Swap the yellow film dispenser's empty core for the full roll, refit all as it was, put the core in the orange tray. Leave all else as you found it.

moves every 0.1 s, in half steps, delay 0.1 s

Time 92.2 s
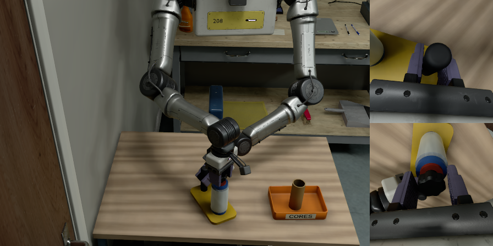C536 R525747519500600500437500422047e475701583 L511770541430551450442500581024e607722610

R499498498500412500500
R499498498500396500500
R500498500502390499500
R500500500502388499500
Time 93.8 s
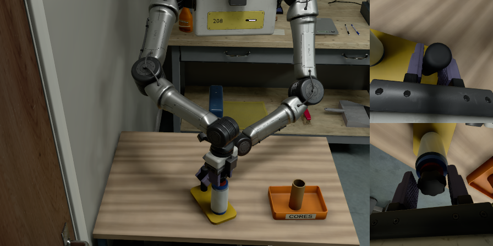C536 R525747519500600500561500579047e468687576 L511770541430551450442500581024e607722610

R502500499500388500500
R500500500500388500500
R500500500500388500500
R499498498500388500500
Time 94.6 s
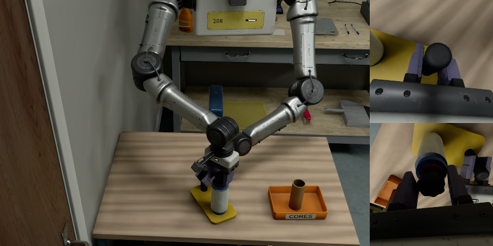C536 R525747519500600499416500554047e467681574 L511770541430551450442500581024e607722610

R498500501501388502500
R502500499500388500500
R502500499500392500486
R500498500500398500500
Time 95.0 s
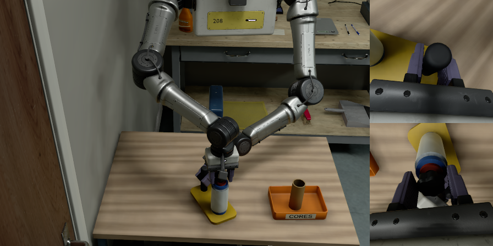C536 R525747519500600500403500474047e468678573 L511770541430551450442500581024e607722610

R500500500500424500500
R499500498500464500500
hold
R499500498500500500491
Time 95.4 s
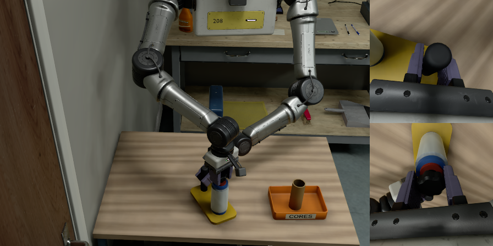C536 R525747519500600500424500435038e468677572 L511770541430551450442500581024e607722610

hold
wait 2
R499500498500540500500
R499500498500580500500
R499500498500600500500
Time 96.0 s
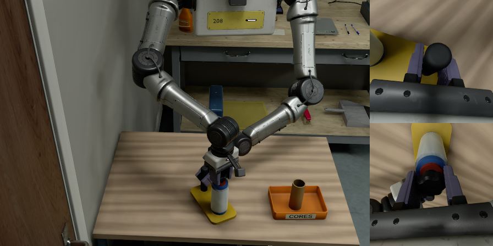C536 R525747519500600500417500444038e468677572 L511770541430551450442500581024e607722610

R499500498500608500500e499516506
R499500498500612500500
R499500498500612500500
R499500498500612500500
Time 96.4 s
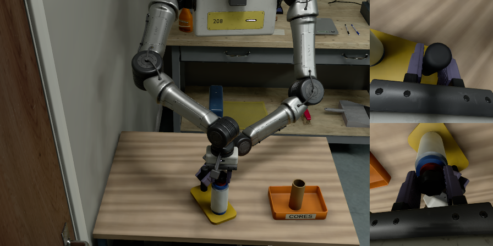C536 R525747519500600500402500518038e468680573 L511770541430551450442500581024e607723610

R499500498500612500500
R499500498500612500500
R499500498500612500500
R499500498500612500500
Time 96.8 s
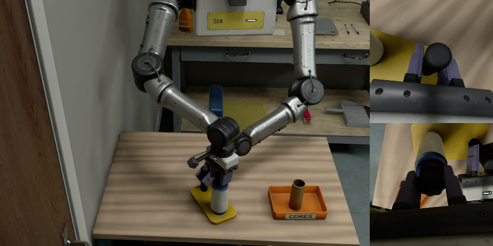C536 R525747519500600500447500585038e468682574 L511770541430551450442500582024e607722609

R499500498500612500500
R499500498500612500500
R500500500500612500500
R500500500500612500500e501520509
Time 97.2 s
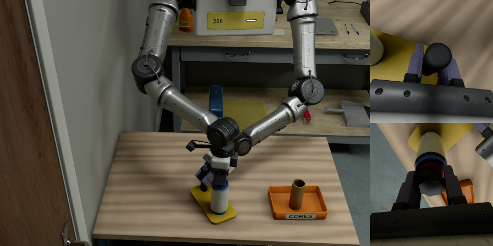C536 R525747519500600500527500596038e468684575 L511770541430551450442500582024e607722609

R500500500500612500500
R500500500500614500500
R500500500500612500500
R500500500500612500500
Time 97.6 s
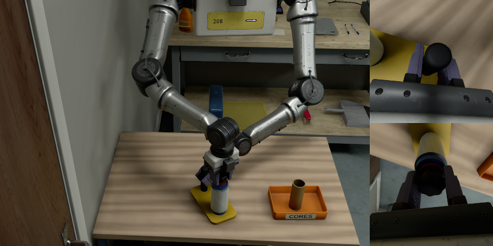C536 R525747519500600500590500544038e469688577 L511770541430551450442500581024e607723610

R500500500500612500500
R500500500500612500500
R500500500500608500500
R500500500500584500500
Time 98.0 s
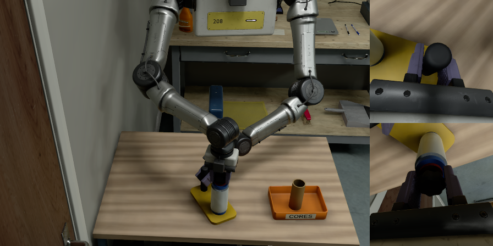C536 R525747519500600500593500464038e469691578 L511770541430551450442500582024e607723610

R500500500500556500500
R500500500500480500500
L499500498500498500500
hold
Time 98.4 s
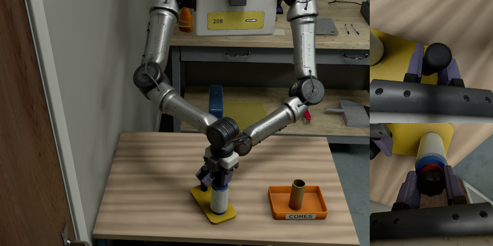C536 R525747519500600500581500442037e470692578 L511770541430551450442500581024e607723610

L500500500
hold
R500500500500500500500
R499500498500506500500
R499500498500512500500
